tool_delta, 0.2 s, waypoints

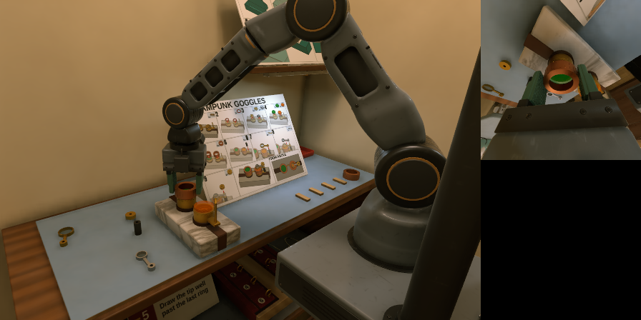R -123 335 672, 0 100 0, 100 0 -3, 54. Base. Camera 1291, 1 36 93, 100 -3 0

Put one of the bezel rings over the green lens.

R500500505500500500488 B500500500
